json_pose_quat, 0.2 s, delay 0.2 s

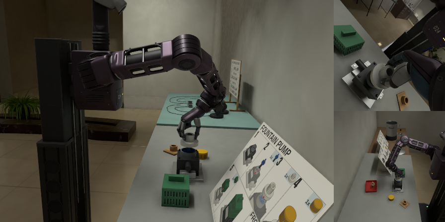R 400 -68 151, 0 1 -100, -99 -17 0, 30, tips 13 16 105, 20 58 106, 5 59 105, -8 36 47, -18 35 43. Base. Camera 328 -1035 473, -2 97 -23, 100 2 3
{"arm": {"position": [0.400, -0.068, 0.151], "rotation": [0.004, -0.764, 0.645, 0.000], "gripper": 0.030, "thumb": [0.013, 0.016, 0.105], "index": [0.020, 0.058, 0.106], "middle": [0.005, 0.059, 0.105], "ring": [-0.008, 0.036, 0.047], "little": [-0.018, 0.035, 0.043]}, "base": [0.000, 0.000, 0.000]}

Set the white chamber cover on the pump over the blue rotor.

{"arm": {"position": [0.398, -0.068, 0.147], "rotation": [0.003, -0.762, 0.647, 0.000], "gripper": 0.015, "thumb": [0.014, 0.034, 0.101], "index": [0.019, 0.049, 0.104], "middle": [0.005, 0.050, 0.102], "ring": [-0.009, 0.035, 0.048]}}
